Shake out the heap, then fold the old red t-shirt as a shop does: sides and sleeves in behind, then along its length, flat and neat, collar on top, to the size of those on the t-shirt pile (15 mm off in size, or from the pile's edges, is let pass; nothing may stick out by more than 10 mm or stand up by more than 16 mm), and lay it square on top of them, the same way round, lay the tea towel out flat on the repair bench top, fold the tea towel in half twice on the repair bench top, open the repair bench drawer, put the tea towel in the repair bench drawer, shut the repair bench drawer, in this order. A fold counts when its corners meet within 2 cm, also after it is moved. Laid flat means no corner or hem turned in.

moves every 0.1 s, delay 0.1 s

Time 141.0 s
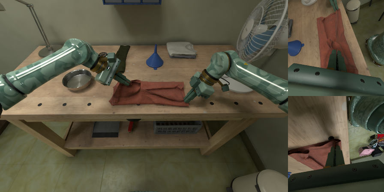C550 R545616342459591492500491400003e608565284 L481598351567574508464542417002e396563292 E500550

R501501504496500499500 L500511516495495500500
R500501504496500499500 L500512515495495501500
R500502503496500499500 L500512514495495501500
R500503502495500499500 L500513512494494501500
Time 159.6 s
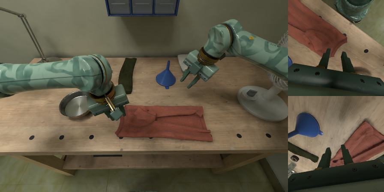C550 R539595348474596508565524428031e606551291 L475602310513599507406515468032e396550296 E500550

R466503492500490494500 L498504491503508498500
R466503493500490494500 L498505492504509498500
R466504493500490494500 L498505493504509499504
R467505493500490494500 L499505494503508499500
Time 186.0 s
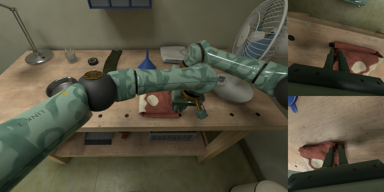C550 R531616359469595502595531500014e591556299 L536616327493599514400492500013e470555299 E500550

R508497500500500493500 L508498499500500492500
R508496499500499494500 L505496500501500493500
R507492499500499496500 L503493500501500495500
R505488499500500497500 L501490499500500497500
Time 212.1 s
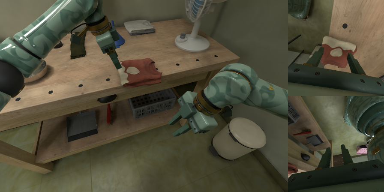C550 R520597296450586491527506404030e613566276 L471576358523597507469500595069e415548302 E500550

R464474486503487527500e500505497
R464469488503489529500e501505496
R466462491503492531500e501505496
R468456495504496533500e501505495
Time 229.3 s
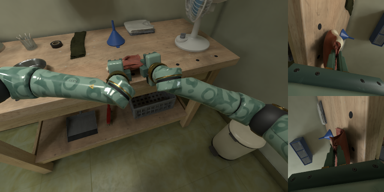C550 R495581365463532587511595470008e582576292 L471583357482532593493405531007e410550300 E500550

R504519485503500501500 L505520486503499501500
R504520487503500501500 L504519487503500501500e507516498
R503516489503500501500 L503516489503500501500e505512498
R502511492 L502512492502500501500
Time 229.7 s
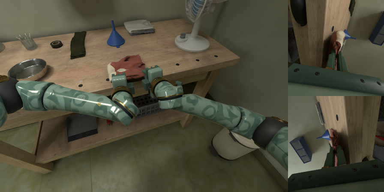C550 R497590360463528589510596474008e585583286 L473591351481527594494404527007e412558299 E500550

R501506496502500500500 L501507496
hold
hold
hold
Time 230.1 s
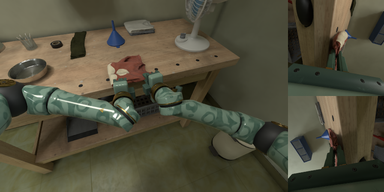C550 R498592359463526589510597476008e586586284 L474594350481526595495404526007e414561299 E500550

hold
hold
R501499500
hold
R500499500
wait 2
R500499499500500500510 L500499499500500500504
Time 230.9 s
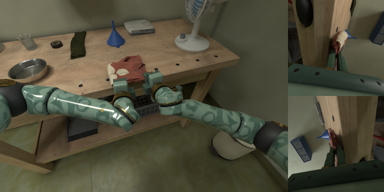C550 R498592359463526589510597476008e586585284 L474594350481526595495404526007e414561299 E500550

R500499499500500500526 L500499499500500500527
hold
R500500500500499500515 L500500500501500500515
hold
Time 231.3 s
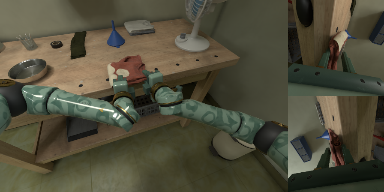C550 R498592359462526589510597476047e586585284 L474594350481526595495403526047e414561299 E500550

R500502499500500499508 L500501500500501500508
R500504498 L501503499
R500506498500500500505 L501505499500500500505
R502505495 L501504496
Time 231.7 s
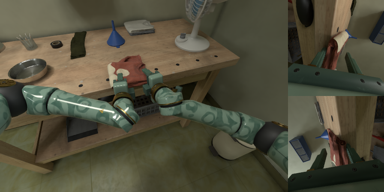C550 R498593359462526589510596476062e586586284 L474595350482526595495403525062e414561299 E500550

R503502490 L502502491
R506499482 L504500482
R510499476e514502490 L506499475
R510498477499500500500 L505498477498501500500
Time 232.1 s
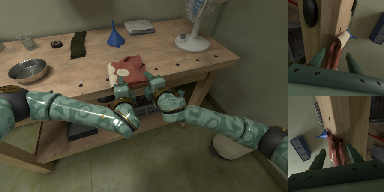C550 R500594353462526589510597476062e589587281 L475596344482526595495403526062e414565298 E500550

R509498482498499499500 L502498484496502500500e498504498
R509497488496499498500 L500497491493503499500
R510496492495499498494 L499494495490503499494
R511493494495498498500 L499489496488504499500
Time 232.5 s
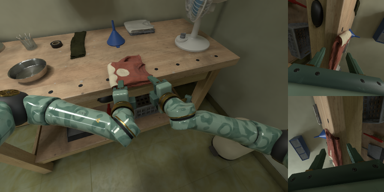C550 R504593346462531587512595472062e594586278 L476595338485534593495406534062e413567296 E500550

R513490496495498497496 L498486495488505498490
R514487498495498497500 L498483495488505498500
R514487499495498498500 L498481496489504499500
R512489501495499498500 L498483497491503499500e491479502
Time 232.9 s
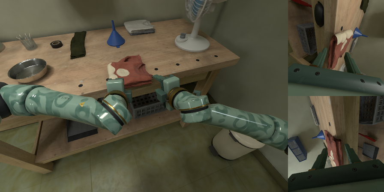C550 R510589344460538583517592465052e600581279 L475588336493550586496414550052e408560297 E500550

R509491502 L498487498494502499500
R504495501 L499492499497501499500
R501498500499500500497 L500497500499501500497
R501499500499500500497 L500499500500500500497
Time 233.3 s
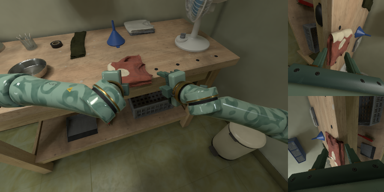C550 R513586345460542582518591462050e604576279 L475584335496557582497418557052e405553297 E500550

L500500500500500500500
R500500499
hold
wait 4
R499498501501500501500
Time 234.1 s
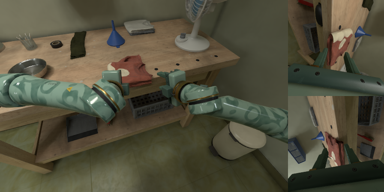C550 R513586345460543581518590462049e604576279 L475584336496557582497418557049e405553297 E500550

R498495504502500503500
R497491508502500505500e500495503
R495487512503500508500e500493504
R494482516505500510500e499495504
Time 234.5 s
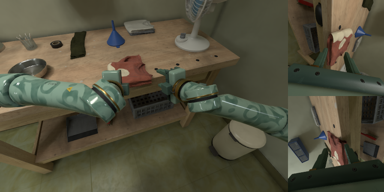C550 R512584348458538582513592464049e604575280 L475584336496557582497418557049e405553297 E500550

R492477518507500513500e498496505
R491473520508498515500e498495506
R490469521509496516500e498494506
R489464521509494516500e497493507
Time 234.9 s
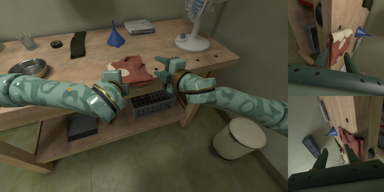C550 R508573356450521584495596473049e603573282 L475584336496557582497418557049e405553297 E500550

R488462519510492516500e496491507
R487462516510490516500e496491508
R486462513509487514500e496490508
R486466509508484511500e496490508
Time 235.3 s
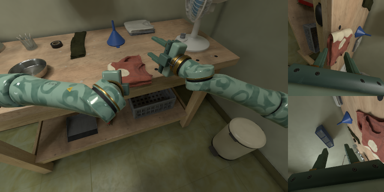C550 R503557364438496578474595485049e601569286 L475584336496557582497418557049e405553297 E500550

R486470505506481507500e496488508
R487478501504480503500e496488509
R489485500501480500500e495487509
R492496499497480495500e495487508
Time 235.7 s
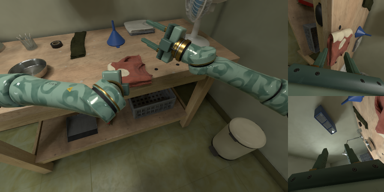C550 R497546366419485557471594484049e599564290 L475584336496557582497418557049e405553297 E500550

R496504498494480491500e495486508
R501512499490483487500e495485508
R507518501487486484500e495484508
R514523503483489482500e494484508
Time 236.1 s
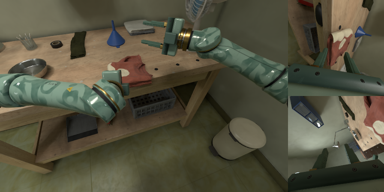C550 R496549366406503534491594468049e597558293 L475584336496557582497418557049e405553297 E500550

R521526504480493480500e494484507 L500499499
R527526505479498479500e495484506
R532524505478502479500e495484506
R536521504477505480500e495485505
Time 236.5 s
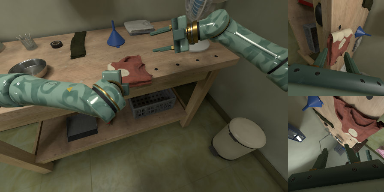C550 R506560369410539521521579442049e594552296 L475584336496557582497418557049e405553297 E500550

R538518503476508481500e495486505
R537514501477510483500e495487504
R535510500479511485500e495488504
R533506498481512486500e496488503
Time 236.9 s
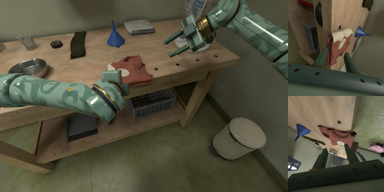C550 R522568370426566512528547416049e593546298 L475584336496557582497418557049e405553297 E500550

R529504497483512488500e496490503
R524501497486510490500e496491502
R519501496488509492500e497493502
R515500497491508494500e498495502
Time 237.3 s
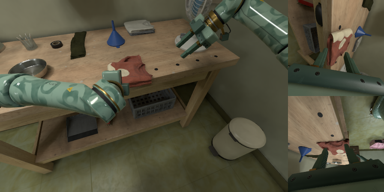C550 R534569370440580506518521404049e591542299 L475584336496557582497418557049e405553297 E500550

R510499498494505496500
R505499498497502498500
R502499499499501500500
R500499499
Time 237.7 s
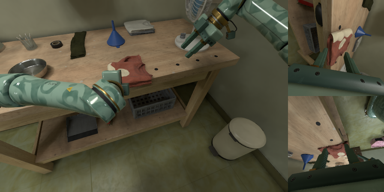C550 R538569369444583503512512402049e591540299 L475584336496557582497418557049e405553297 E500550

R500500499500500500500
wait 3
R499499499
hold
hold
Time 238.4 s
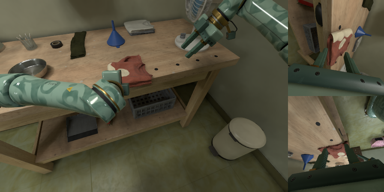C550 R538570369444583503512512401049e591540299 L475584336496557582497418557049e405553297 E500550

L500499500
L504496502497501498500
L509492504494501496500
L514488507490502494500
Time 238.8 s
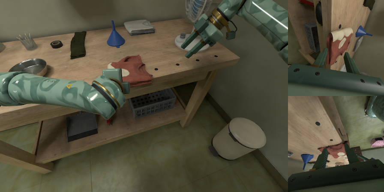C550 R538569369444583503512512401049e591540299 L475583336497559581496419559049e405553297 E500550

L519485509487503492497
L521484510486504491500
L521486510487504491500
L520488509487504491500
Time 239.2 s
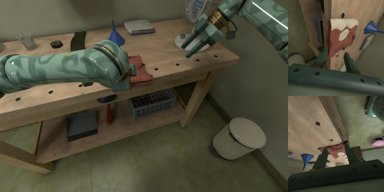C550 R538570369444583503512512401049e591540299 L484577341508574567490434574049e407548299 E500550

L520489509487504491500
L520490509487504491500
L521492509486504491496
L521493509486503490500
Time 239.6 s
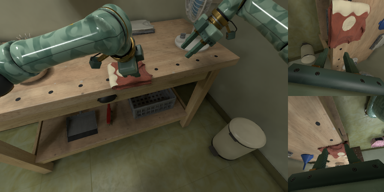C550 R538570369444583503512512401049e591540299 L493573345522584550487452587042e412546301 E500550

L521493509487503490500
L520494509487504491500
R500499499 L519495508487504491500
L516497506490503493500
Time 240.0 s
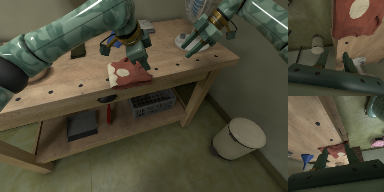C550 R538569369444583503512512401049e591540299 L502570349536588530487473595042e419546304 E500550

L511498505493502495497
L506498502496501497497
hold
hold
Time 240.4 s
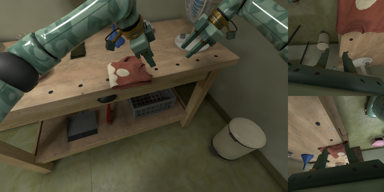C550 R538569369444583503512512401049e591540299 L506569351543588520488484598039e424546305 E500550

hold
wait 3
B502501503
B506502506
B509502508
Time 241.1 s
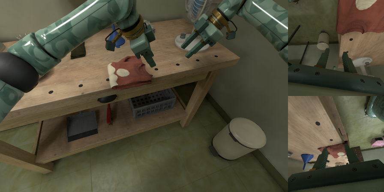C550 R538569369444583503512512401049e590540299 L506569351543588520488483598039e424546305 E500550

B511503510
B513504513
B515504515
L499500500 B516504517
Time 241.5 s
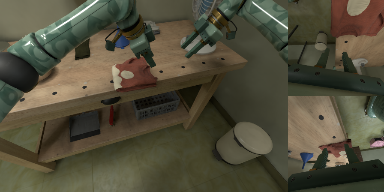C550 R538569369444583503512512401049e590540299 L506569351543588520488483598039e424546305 E500550

B518505518
B519506518
B519506519
B519505519
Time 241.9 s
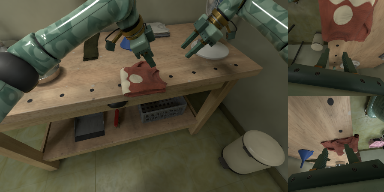C550 R538569369444583503512512401049e591540299 L506570351543588520488483598039e424546305 E500550

B519505519
B518505518
B516505516
B514504514
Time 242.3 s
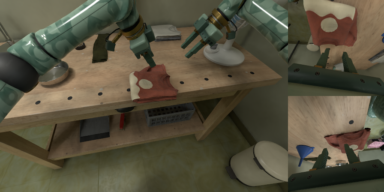C550 R538570369444583503512512401049e591540299 L506570351543588520488483598039e424546304 E500550

B513504513
B511503511
B508502508
B505501505
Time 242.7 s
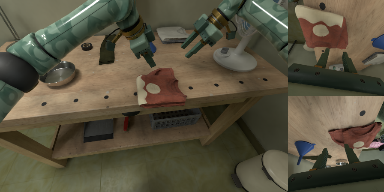C550 R538569369444583503512512401049e591540299 L506570351543588520488483598039e424546304 E500550

hold
hold
R499503501499502500497 L505503501499500500500
R497509504498505500500 L510508504497500500500
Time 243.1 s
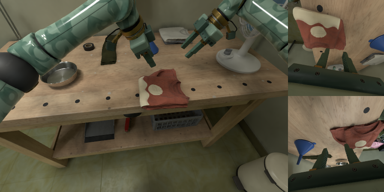C550 R538569369444583503512512401049e591540299 L506570351543588520488483598039e424546305 E500550

R495516507496508500493 L516515507495500500500
R494520508495510500487 L520518508494500500500
R493523507495510500500 L521520508493500500500
R493524506495511500500 L520521508493500500500
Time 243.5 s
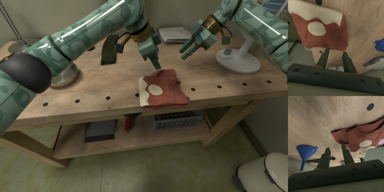C550 R536576371445583504501506400033e588543300 L513575354543589514488490599039e433547305 E500550

R492525506496511500500 L519523508494500500500
R492526506496510500497 L519522507495499500500
R493522504497508500500 L515518505496499500500
R494516502498505500500 L509513503497500500500
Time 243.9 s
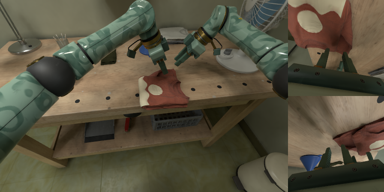C550 R533587375445583507486499401030e584548301 L521585357542590505488500599039e447549305 E500550

R496507500 L505507501
R499502499499501500500
hold
hold
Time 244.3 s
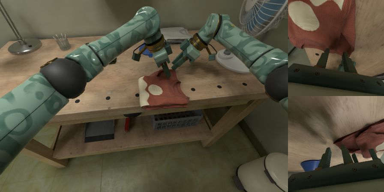C550 R531592375445584507481496402030e582551301 L524589358542591502488503599039e452549304 E500550

hold
hold
L499499500
L499499501
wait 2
